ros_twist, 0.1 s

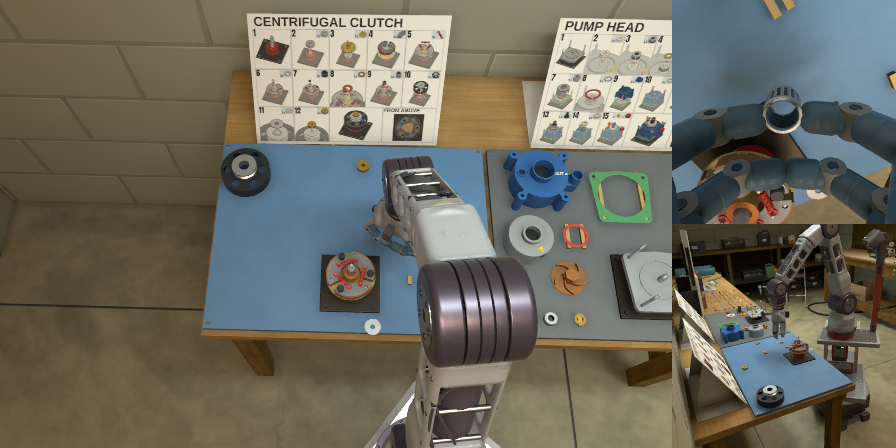R 599 -296 99, 0 0 -100, -99 -14 0, 16, tips 18 -16 130, 18 16 130, -18 7 127, -18 -6 127. Base. Camera 400 123 1199, 26 -31 -92, -77 -64 0

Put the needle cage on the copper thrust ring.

twist: {linear: {x: 0.044, y: 0.207, z: 0.075}, angular: {x: 0.00, y: 0.00, z: 0.00}}
gripper: {position: 0.001}
thumb: {thumb_x: 0.000, thumb_y: 0.000, thumb_z: 0.000}
index: {index_x: 0.000, index_y: 0.000, index_z: 0.000}
middle: {middle_x: 0.000, middle_y: 0.000, middle_z: 0.000}
ring: {ring_x: 0.000, ring_y: 0.000, ring_z: 0.000}
cmd_vel: {linear: {x: 0.000, y: 0.000}, angular: {z: 0.00}}
